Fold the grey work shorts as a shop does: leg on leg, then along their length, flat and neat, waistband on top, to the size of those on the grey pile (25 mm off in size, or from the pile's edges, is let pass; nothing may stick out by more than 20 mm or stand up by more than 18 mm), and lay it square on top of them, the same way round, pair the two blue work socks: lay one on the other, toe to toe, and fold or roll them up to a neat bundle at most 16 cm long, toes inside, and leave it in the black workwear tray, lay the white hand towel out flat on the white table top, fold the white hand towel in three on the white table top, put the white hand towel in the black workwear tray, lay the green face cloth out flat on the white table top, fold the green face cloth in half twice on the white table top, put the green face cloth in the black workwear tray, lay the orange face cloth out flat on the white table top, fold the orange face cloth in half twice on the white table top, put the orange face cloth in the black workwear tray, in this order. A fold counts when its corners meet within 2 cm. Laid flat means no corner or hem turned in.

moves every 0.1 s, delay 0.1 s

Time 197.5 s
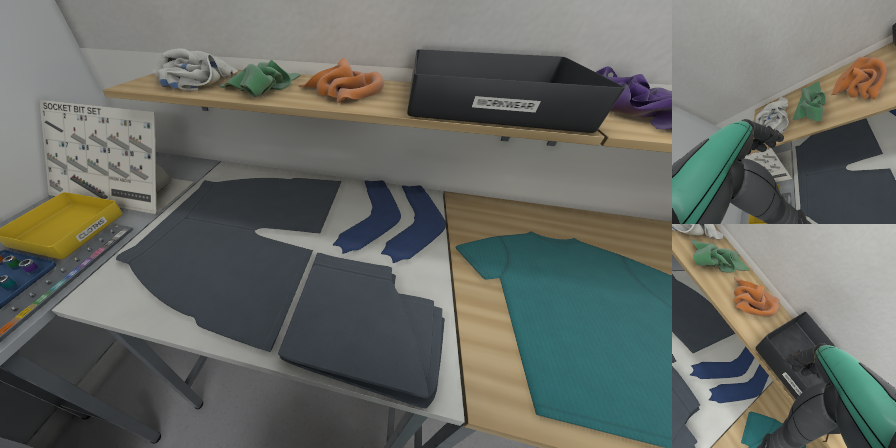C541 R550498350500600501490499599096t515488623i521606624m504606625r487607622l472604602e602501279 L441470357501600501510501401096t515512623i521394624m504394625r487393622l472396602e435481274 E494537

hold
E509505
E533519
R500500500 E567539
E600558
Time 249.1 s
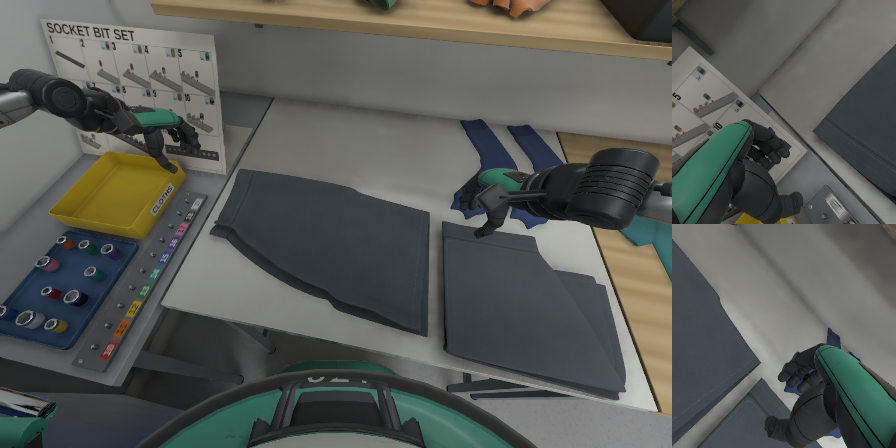C557 R563601322500600500496500600045t515517624i521576626m504577625r487577622l472579609e626535240 L421601365500600500454500411044t515483624i521423625m504423625r487423622l472421609e376537268 E502553

hold
hold
hold
hold
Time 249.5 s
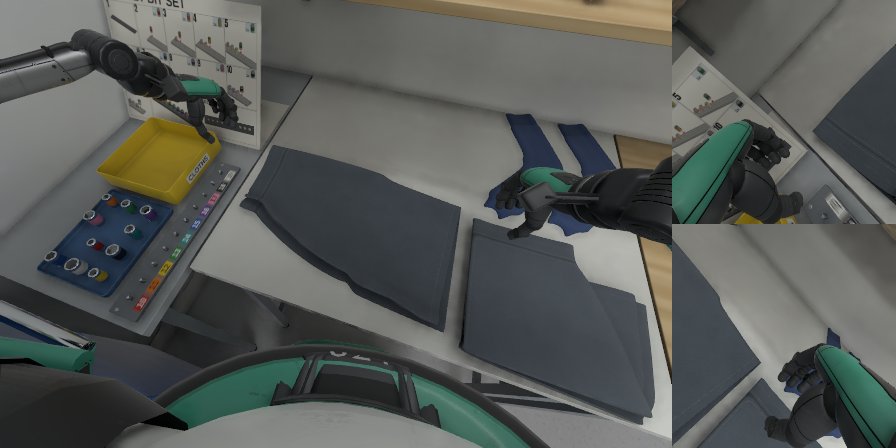C559 R571600315500600500506500600045t515517624i521576626m504577625r487577622l472579609e625535227 L435600373500600500445500416044t515483624i521423625m504423625r487423622l472421609e380537281 E508555

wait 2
R481500504500494500500m500499500 L504501501500505500500t500499500r500501500l500501500
R463501508500488500500t500501500i500499500r500499500l500499500 L509503502500510500500i500501500m500501500
R456502510500486500500 L510504502500512500500t501495499
R456501510500486500500r500498500 L509504503500512500500t500499500r500502500l500501500
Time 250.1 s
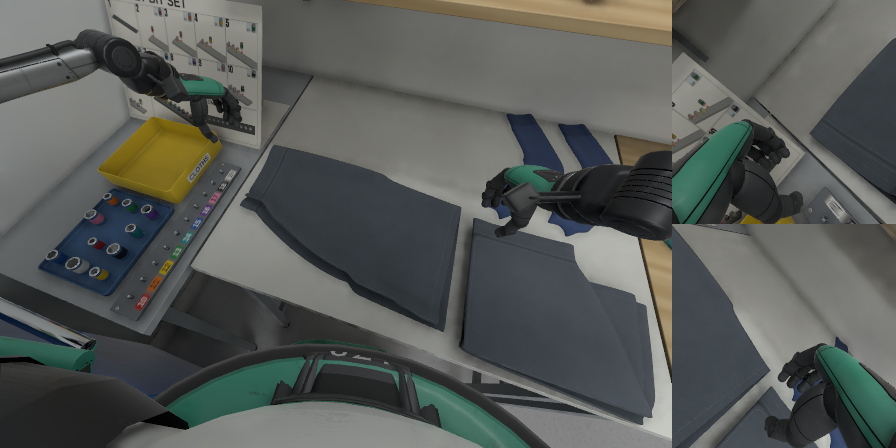C559 R563601317500600500497500600044t515517624i521576626m504576625r487577622l472579609e625539233 L436601373500600500439500421043t515482624i521424625m504424625r487423622l472421609e381537283 E508555

R455500510500486500500t500501500i500499500m500499500 L510504502500511500500t500497500i500501500l500501500
R456500510501486500500l500499500 L510504501500511500500t500493499i500504500m500502500r500502500l500502500
R456501509501486501500t500501500i500499500m500499500e485516535 L510503501500512500500t500499500i500500501m500500501
R456502509500487501500r500499500l500498500e483513535 L510503502500512499500t500495499i500503500m500502500r500501500l500502500
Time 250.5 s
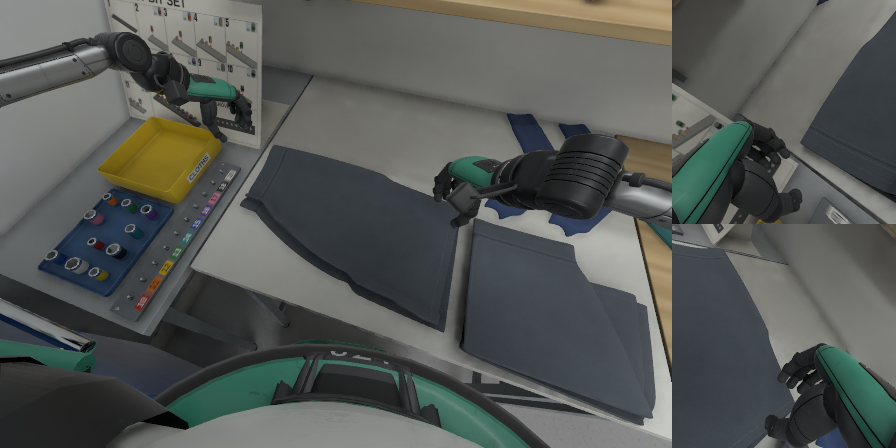C559 R544601321501600500476501597042t515518624i521575626m504575625r487575622l472578609e620548248 L441603374500600500426500433038t515478624i521425625m504425625r487425622l472423609e384539286 E508555

R456501510500487500500t500505499i500497499m500499499 L510504502500512500500t500503501i500501500
R456500510500486500500t500502500i500498500m500498500r500498500 L510504502500511500500t500499500i500503499r500502500l500502500
R456501509501486501500t500504500i500497500m500499500r500499500 L510504502500511500500t500495500i500504500m500502500
R456501509501486501500t500499500i500499500m500499500r500499500l500499500 L510503502500512500500t500501500i501500500m500499500r500502500l500502500
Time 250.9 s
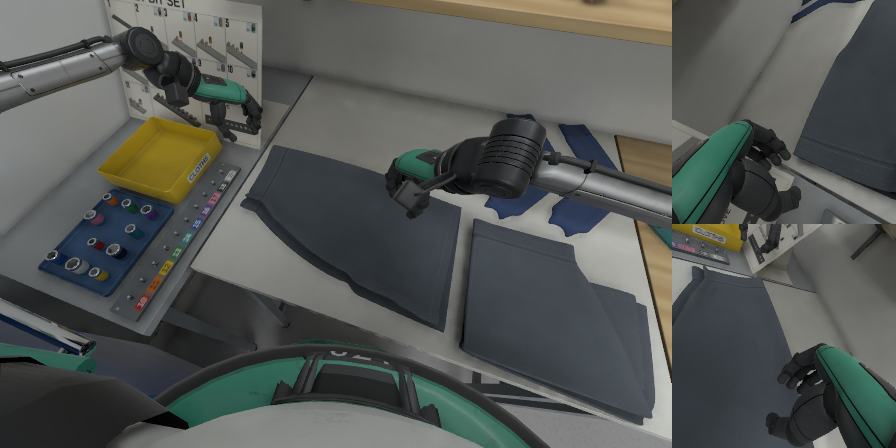C559 R525602326501600499457501590037t515521624i521573625m504574625r487574622l472576609e611554264 L445605375500600500415500447035t515477624i521428625m504426625r487427622l472425609e387541290 E508555

R457501509500486501500m500499500 L510503502500512500500t500497500i500502500m500501500
R457500510500486501500t500499500m500501500r500499500l500498500e471504529 L510503502500511500500t500503500i500500501m500502500r500501500l500502500
R456500510501487500500m500499500e470502528 L510504502500511500500t500498500i500502500m500501500r500501500
R456501509501487500500t500501500m500498500r500498500e468502525 L510504502500512500500t501494499i500503499m500501500r500502500
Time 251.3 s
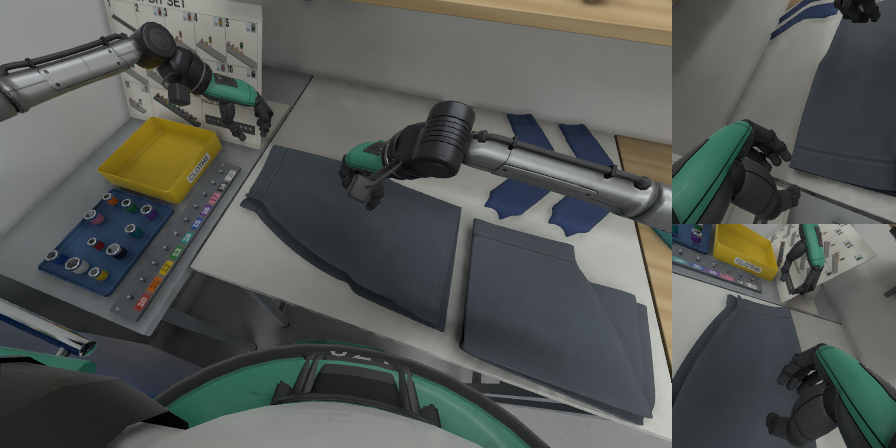C559 R506602330500600499439501579037t515521624i521572625m504573625r487573622l472575609e599558277 L450606376500600500407500463031t515474624i521430625m504427625r487428622l472427609e392543295 E508555

R456501509501486501500t500504500i500498500m500499500r500499500e467502522 L509503502500512500500t500501500i500501499
R457501510501486501500t500502500i500499500m500499500r500499500l501499500e466501520 L509503501500511500500t500498500i500503500m500501500l501501500
R461506511500489501500t500503500i500499500e467502517 L508506500500511500500t499504501i500499501m500502500
R466511512500491501500t501507499i500496500m500497500r500499500l500499500 L507507500500510500500t500500501m500500501r500501500l500502500
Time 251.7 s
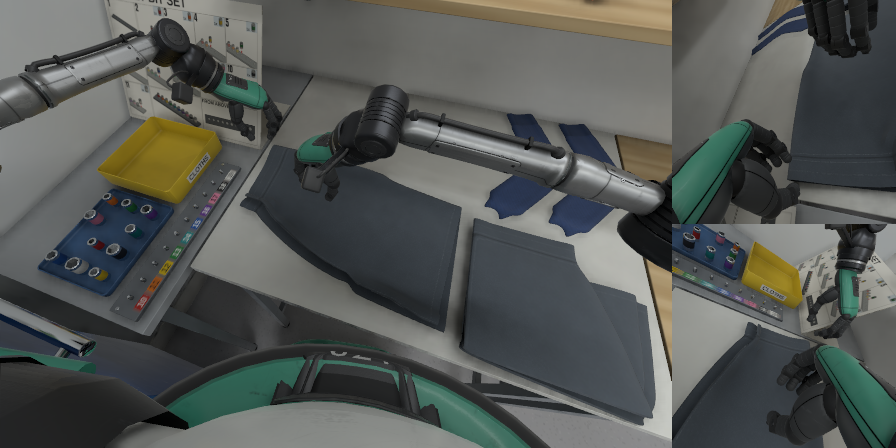C559 R486603334501600500423500564033t515524624i521571625m504572625r487572622l472574609e584558288 L454608376500600500402500480028t515473624i521432625m504428625r487430622l472428609e397545299 E508555

R468513513501492501500t500501500i500500501m499500500l500499500 L506509499500510500500t500494499i500502499m500502500
R468513513501492500500t500504499i500498500m500499500r500498500l500499500 L505508499500510500500t501500500i500501500m500501500r500501500
R467514513500492500500t499497501i500501500m500499500r500499500l500499500 L505509499500510500500t500501500m500503500r500501500
R467514513501492501500r500499500l500499500 L505509499500510500500r500501500l500501500
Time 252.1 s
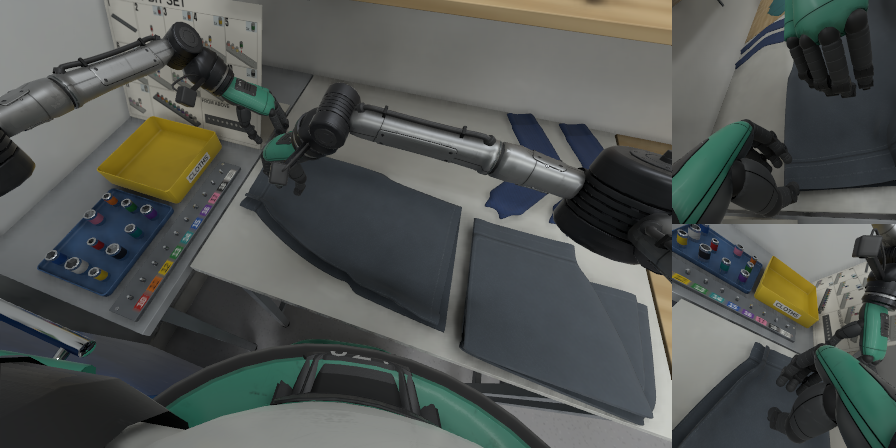C559 R471608340501600500415501553028t515527624i521569626m504571625r487571622l472573609e569559293 L456611376500600500400500495023t515470624i521433625m504430625r487431622l472429609e403548302 E508555

R468514513501492501500l500499500 L505509499500510500500t500498500i500501500m500501500
R468514513501493501500t500499500i500499500m500499500r500499500l500499500e461496503 L506508499500510500500t500492498i500503499m500501499r500501500
R468513514500493501500t500501500m500499500l500499500e457494501 L506508499500510500500t500499500i500501500m500501500
R470512513501493500500e456497497 L505508499500509500500t500502500m500502500
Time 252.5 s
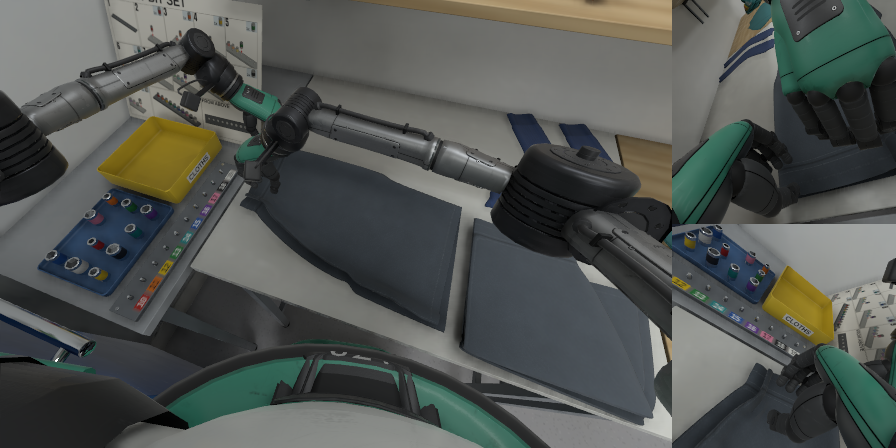C559 R457615345500600500410501543030t515525625i521569625m504569625r487570622l472572609e552560295 L459616376500600500401500511023t515471624i521434625m504432625r487432622l472430610e409550305 E508555

R481508508501495500500e472501496 L503506499500506500500
R494503503e492501499 Lm500501500
hold
hold
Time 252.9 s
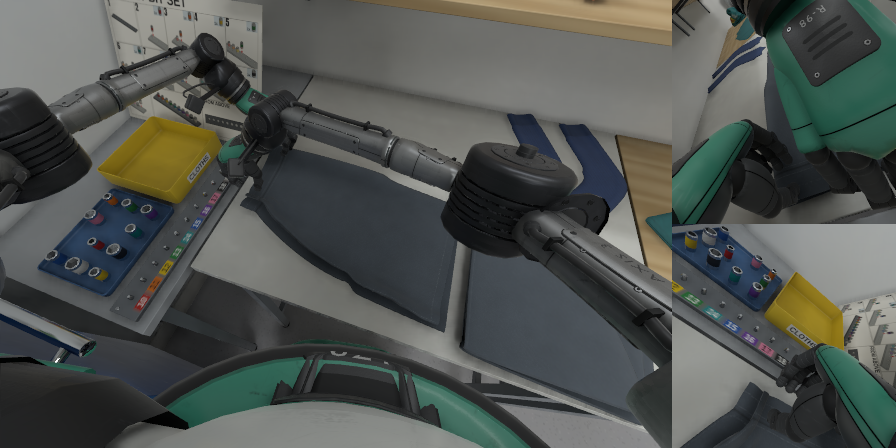C559 R448618349501600500406501535028t515526625i521568625m504569625r487569622l472571609e540559294 L460618376500600500402500520023t515472624i521434625m504434625r487433622l472430610e413551307 E508555

hold
hold
R501506502 L500502500500500499500
R502511504499501499500 L500505500499499497500
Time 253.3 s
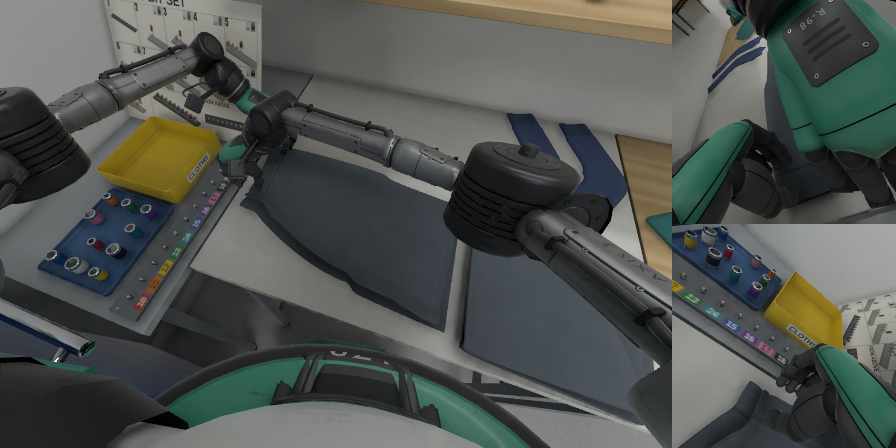C559 R448618349500600500407500536028t515526625i521568625m504569625r487569622l472571609e540559294 L460618376500600500402500520023t515472624i521434625m504434625r487433622l472430610e413551307 E508555

R502514504498501498500 L500507500499499497500
R501513504499500498500 L499506500499500497500
R500508500 L499505500
R499503496 L500505499
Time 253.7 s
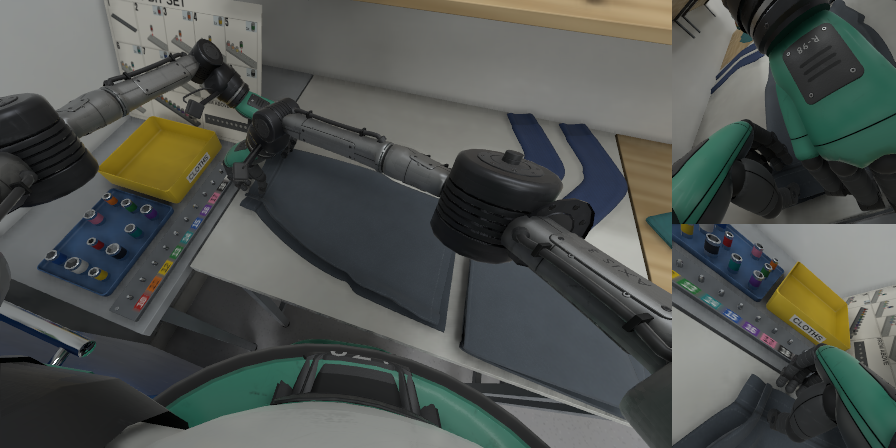C559 R449623351503600498407503536028t515526625i521568625m504569625r487569622l472571609e536560293 L460620376504600499402505519023t515472624i521434625m504434625r487433622l472430610e414553307 E508555

R499502495 L501504499
R499502495 L500504499
R498502494 L499504500
R498502495 L499504500
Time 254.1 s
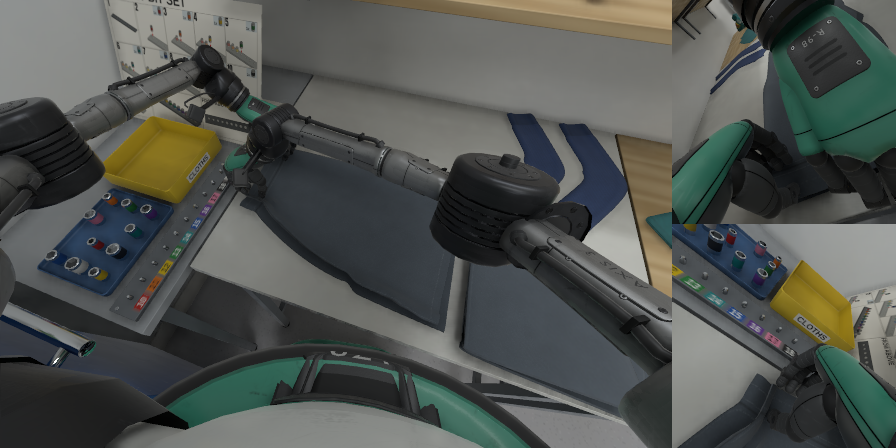C559 R449625349503600499407503536028t515526625i521568625m504569625r487569622l472571609e536561293 L460623375505600499402505519023t515472624i521434625m504434625r487433622l472430610e415554307 E508555

R499501497
hold
Rt502499500
hold
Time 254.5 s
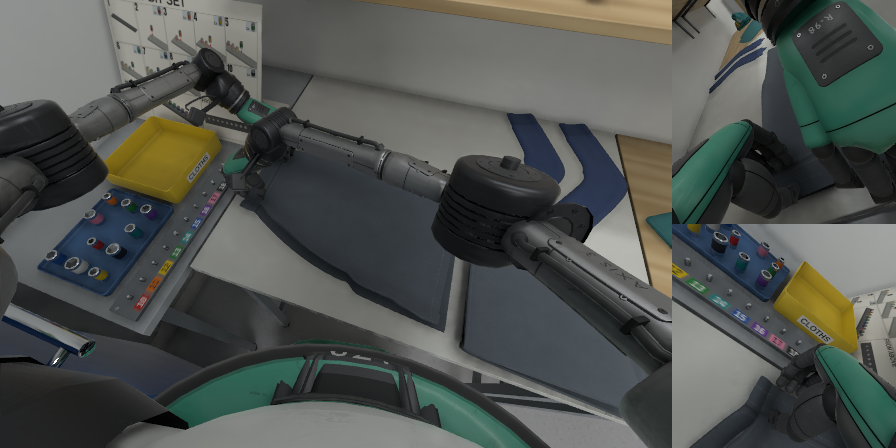C559 R448625348503600499407503536028t514525624i521568625m504569625r487569622l472571609e537561293 L460624375505600499402505519023t515472624i521434625m504434625r487433622l472430610e415555307 E508555

L500500500
R500501500 L500501500
R500502500 L501503500
R500503499 L501504500
L500504500
R500503500t502500500 L500503500
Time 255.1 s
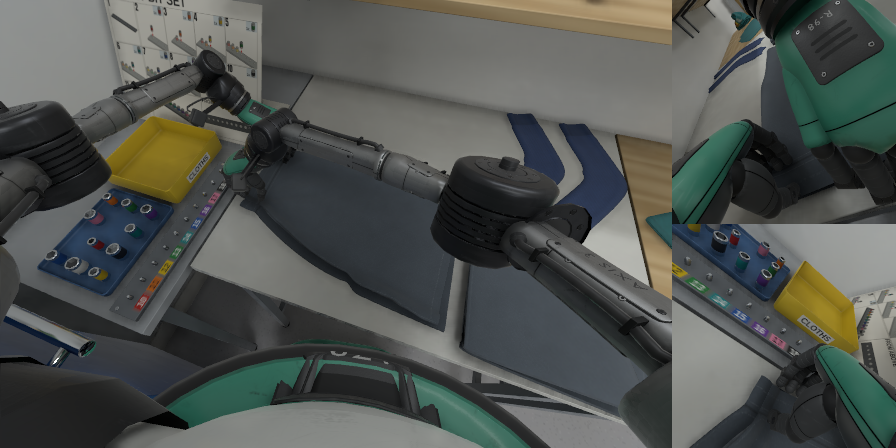C559 R448626348503600499407503536028t514525624i521568625m504569625r487569622l472571609e536561293 L460625376505600499402505519023t515472624i521434625m504434625r487433622l472430610e416555307 E508555

L500504500
hold
L500503500i500499500m500499500
R500504500t503500500 Lt500501501
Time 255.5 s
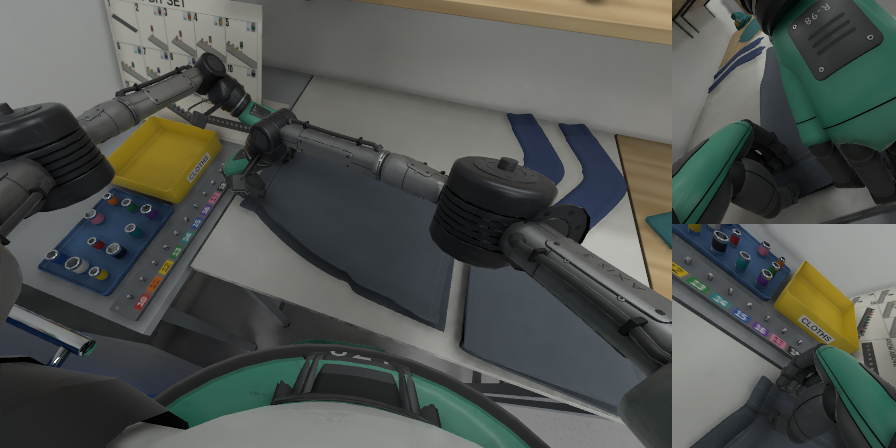C559 R448626348503600499407503536028t514525624i521568625m504569625r487569622l472571609e536561293 L460626376505600499402505519023t515473624i521435625m504434625r488433621l472430610e417555308 E508555

L500503500
L500504500t499500501m500499501
hold
R500503500t502502500i500498500r500495500l500495500 Lm500498501
Rt502506499i500496499m500498500r500494500l500494500 Li500498501
Rt502508499i500496499 Lt499501500m500498501
hold
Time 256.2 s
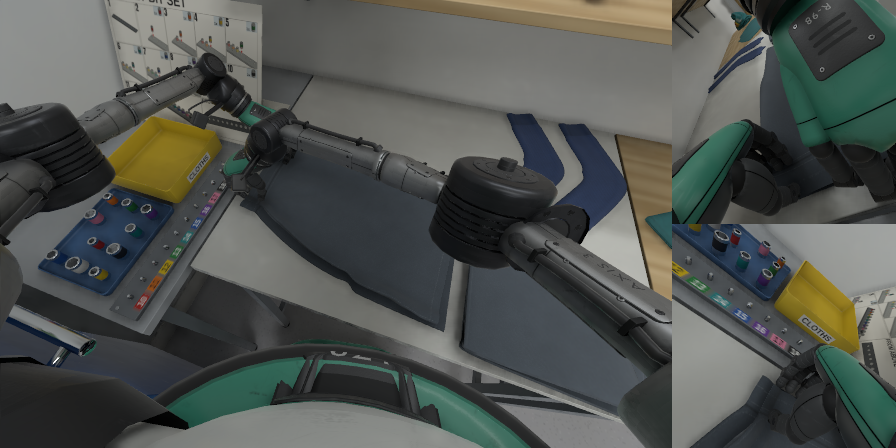C559 R448626348503600499407503536027t514526624i521567625m504568625r487566622l472567609e536562293 L460626376505600499402505519023t515472625i521434625m504434625r488433621l472430610e417556308 E508555

R500503500t501505500r500498500l500499500 Li500498500m500498501
Rt501503500l500498500 Lt499501499i500497500
Ri500499500m500499500r500498500 Lt499499499i500499500m500499501r500501500l501502500
Rt502505499i500497500m500498500r500498500
Ri500498500l500499500 Lt500497499r500503500l500504500
Rt502504499 Lt501492498i500503499m500501499r500505500l500505500
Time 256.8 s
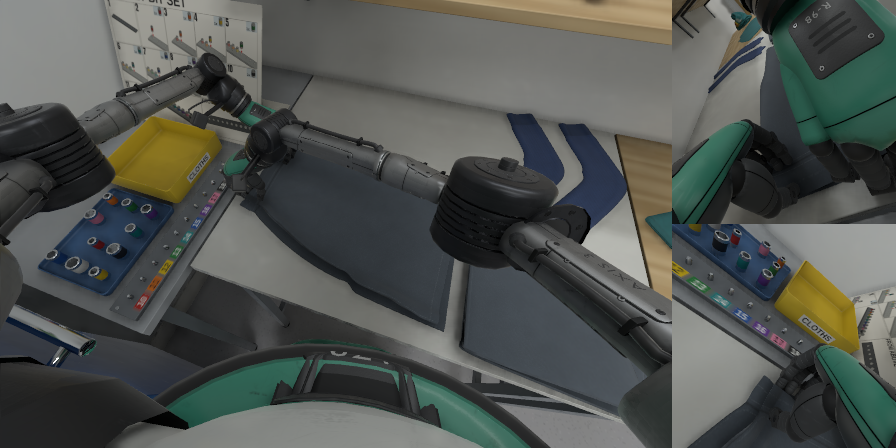C559 R448626348503600499407503536022t514528624i521564625m504566625r487562622l472564609e536562293 L460626376505600499402505519023t515472624i521434625m504435625r488434621l473432610e417556308 E508555

Rt501503500r500498500l500499500 L499505500t501487497i500506499m500503499
R500504501t501502500 Lt501487497i500506498
Lt501490497
Rt502507499i500497500m500498500l500499500 Lt501487495i499508497m500504499r500502500l500502500
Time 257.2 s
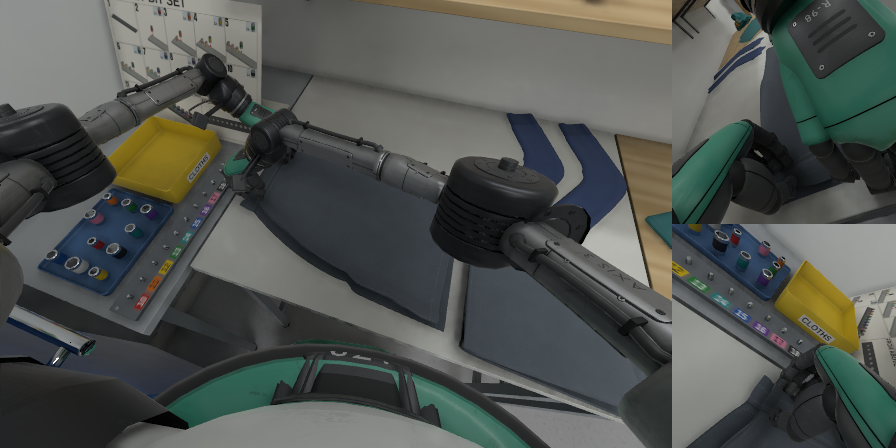C559 R448626348503600499407503536021t514528624i521564625m504565625r487561622l472563609e536562293 L460626376505600499402506519010t516462622i521438624m504437624r488438621l473437609e417556308 E508555

Rt502512497i500494499m500497499 Lt501488496m500504499
Rt503521493i500490497m500494498 L498504500t502484493i499511497m500506498
Rt503525491i499488496m500493498r500498500l500499500 L498504500m500505499r500502500l500501500
R499503500t503519493l500498500 L498505500t501488495r500502500l500502500
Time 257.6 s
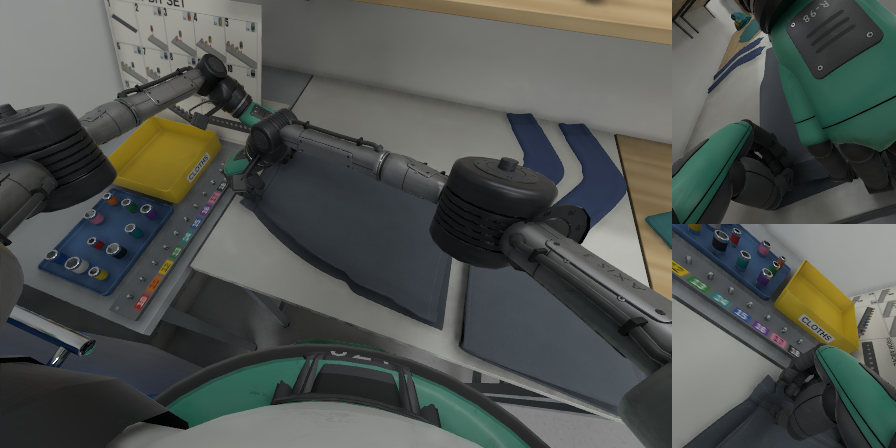C559 R448626348503600499407503536011t514535622i521559624m504562624r487560622l472562609e536562293 L460626376505600499402505519000t517455620i520441623m504440623r488440621l472438609e417556308 E508555

Rt503516494 Lr500502500
R499504500t504522491i500487496m500494498r500498499l501498500 Lm500503500r500502500l500502500
Rt504521492r500497499 Lt501489495i500510497r500502500l500502500
Rt504519492i500488496l500498500 Lt501490496
Rt504520491i499487495m501493498r500497500l500497500 L498505501t501489495m500503499r500502500
Rt504522491i499486495r500497500 Lt502483492i500513495m500505498l500501500
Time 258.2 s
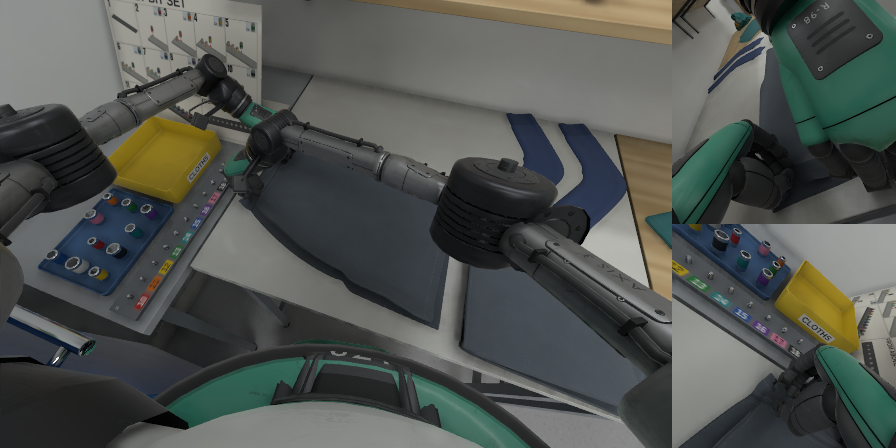C559 R448626348503600499407503536004t514540622i521558625m504560624r487558622l473559609e536562293 L460626376505600499402506519000t516455620i520441624m504443623r488443621l472442609e417556308 E508555

Rt505524489i499485494m501492497 Lt502481491i500514495
Rt506530485i499482492m500490496r501497500 L498504500t503476487i499517493m500507498
Rt506531484i499481492r501497500l500499500 Li499518493r500501500l500501500
L498505500t503475486i499519493
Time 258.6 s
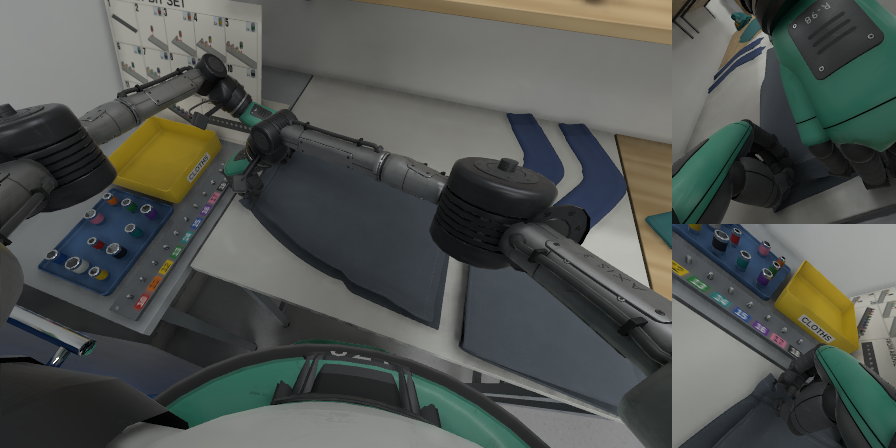C559 R448626348503600499407503536003t514540622i521558625m504559625r487556622l473556609e536562293 L460626376505600499402505519000t516454620i520441624m504444623r488445621l472443609e417556308 E508555

Ri499480492m501489496r500497499l500499500 Lm501507497r500502500l500502500
R499503500t506532483i497480491r500496499l500499500 Lt503474485i499520492
Rl500498500 Lm501508497r500502500l500502500
R500504500t506533483i492484493m501488495r500496499
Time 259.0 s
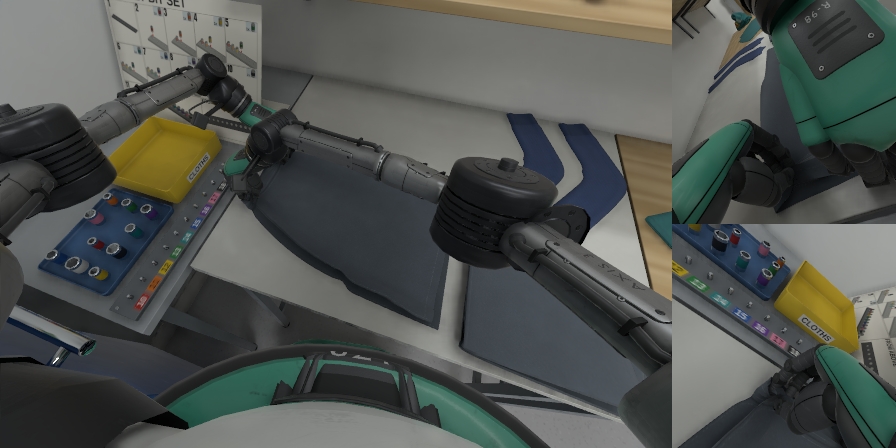C559 R448626348503600499407503536000t514540622i528552624m504558625r487555622l472555609e536562293 L460626376506600499402506519000t518454621i524442625m504445623r488447621l472444610e417556308 E508555

R500504500l500498500 Lt502474485
Lt502473485
Rt507532483i496480491m501487495r500496499l500499500 Lm500507497r500501500
Rm502486494l500499500 Li494519492l500501500
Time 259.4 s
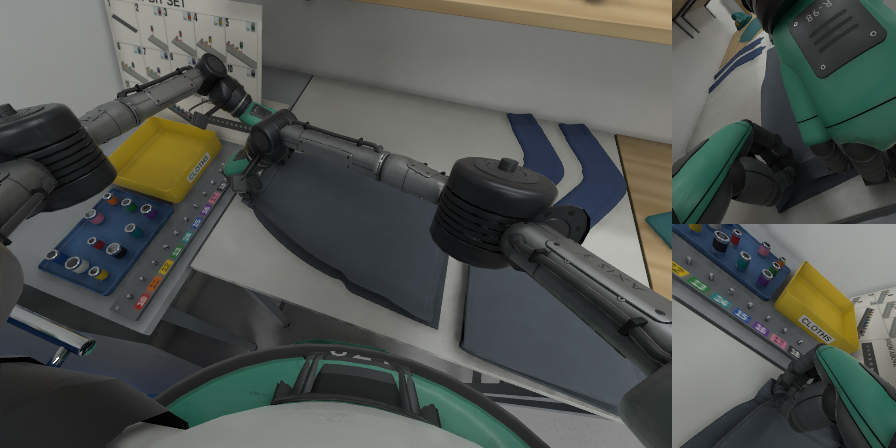C559 R448626348503600499407503536000t512542622i522555625m503559626r487554622l472553609e536562293 L460626376505600499402506519000t519454621i526443625m504446624r488448621l472445609e417556308 E508555

R501500500 L499502499500500501500m500508497
R502496500t507533482m502486494l500499500 L500497499500500502500t502473484i495520491
R502492500r502493497 L501493500500500502500i499522491r500501500l501501500
R502489499500500501500i494480491l500499500 L502490500500500502500i501523490m501509496
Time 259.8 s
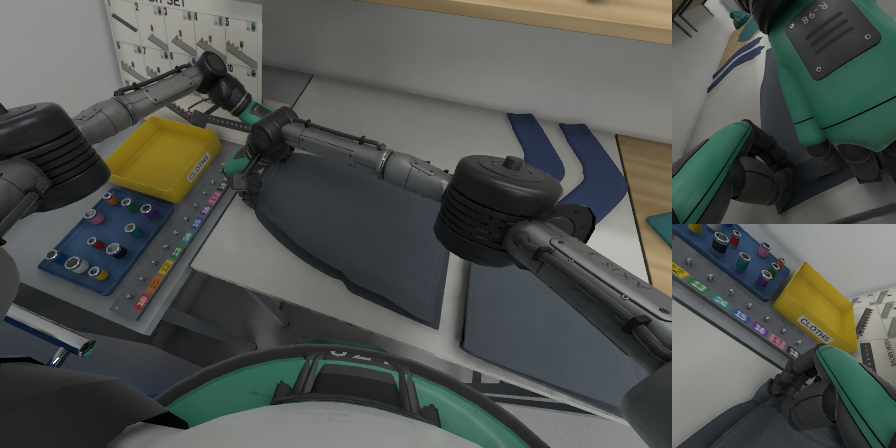C559 R449624348503600499407503536000t514542623i525554625m504558626r487552622l472552609e538561293 L461625375504600499402504519000t515453621i517441625m503446624r488448621l472446609e416555307 E508555

R501488498m501485493 L503488500501500502500
R502488498500500501500i495479490 L503487500501500502500l500501500
R502488499500500501500t507533482i496478489l500499500 L502487499500500502500t503472484r500501500
R501488499500500501500i497477489 L502489499500499502500
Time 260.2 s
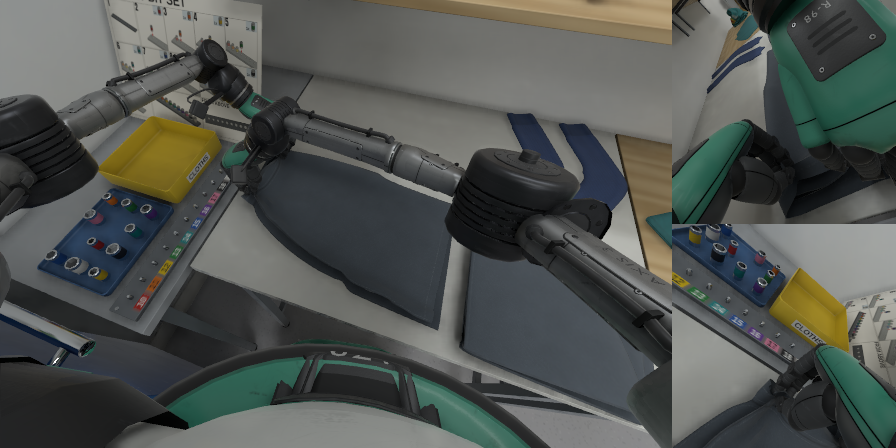C559 R450620347501600499407502536000t512543622i521556626m503559627r488548620l472551609e541560294 L461620375501600500402501520000t518453621i521442626m504448624r488449621l473447610e414553307 E508555

R501492500 L501493500i498523490m501507496
Lt502472483
L500499500i497524490
Ll500501500
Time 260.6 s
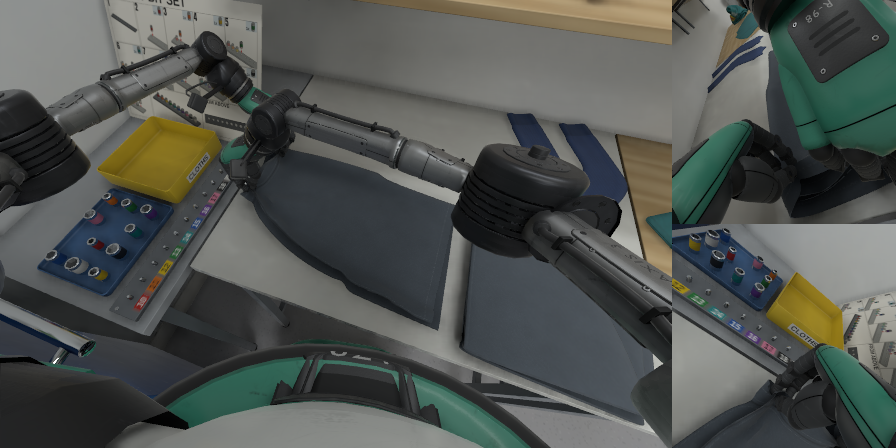C559 R450617347501600499407501536000t513543623i523556626m503559627r488548620l472550609e542559294 L462617375499600500402499519000t521453621i526442626m504451622r488450621l473448610e412552307 E508555

hold
hold
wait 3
R502490499501500501500e507491504 L502490499
R503481498e512484507 L503481499500501501500
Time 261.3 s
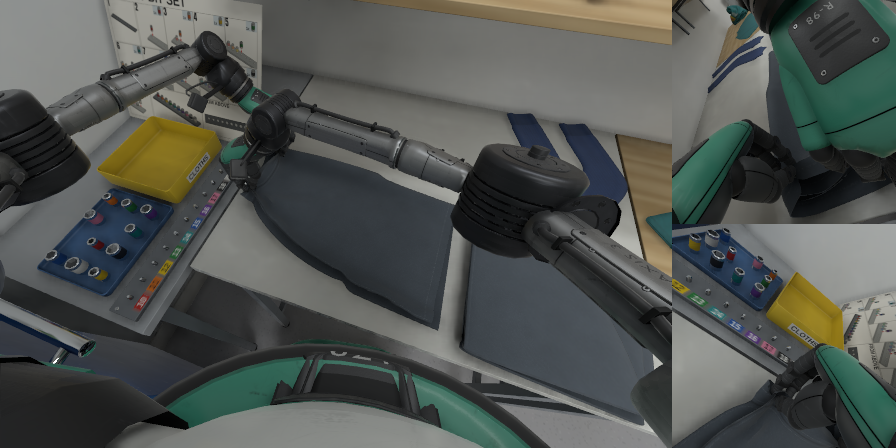C559 R450617347501600499407501536000t513543623i523556626m503559627r488548620l472550609e542559294 L462617375500600500402500519000t520452621i523441626m504451622r488450621l472449610e412552307 E508555

R504477498501500501500e512485507 L503477499
R504478498500500502500e511490505 L503478498500500501500
R503478499 L503477499501500501500
R503478499501500501500 L503477499
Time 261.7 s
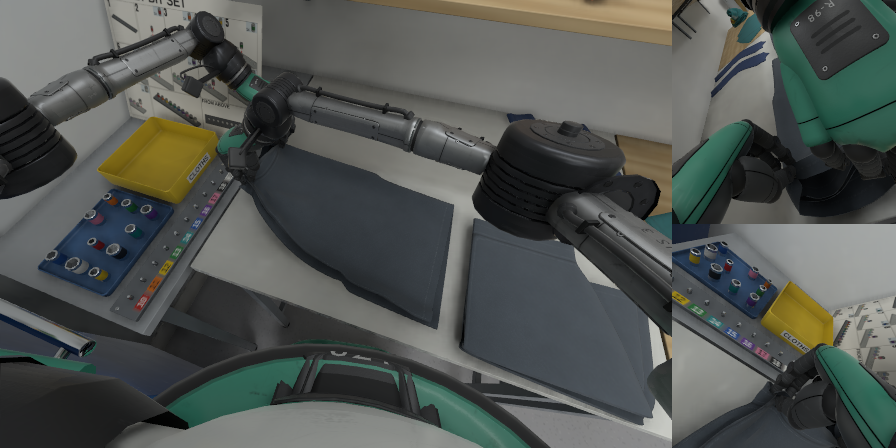C559 R451608347498600501407498536000t513544623i523556626m503559627r488548620l472550609e548554297 L463609374498600500402498519000t520452621i523441626m504451622r488450621l472449610e410548307 E508555

R503478498501500501500 L503477499500500501500
R504477498e509487504 L503477499
R505478498500500501500e510486504 L505478499500500501500
R506479498500500502500e512489503 L506480498500500502500
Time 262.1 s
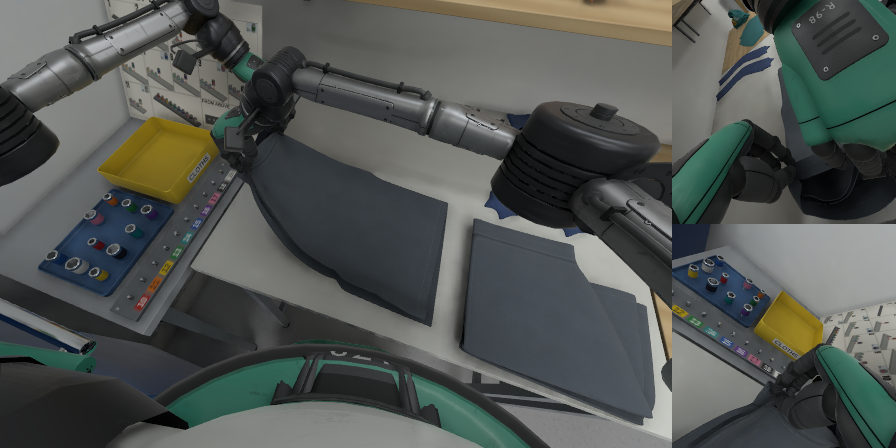C559 R453599346497600502407497536000t513544623i523556626m503559627r488548620l472550609e552550299 L464599374497600501402497520000t520452621i523441626m504451622r488450621l472449610e409544307 E508555

R506479497e512487503 L507479497e500488502
R507479497500500501500e511487502 L507479498500500501500
R507479497501500501500 L507479498501500501500
R507479497 L507480497500500502500
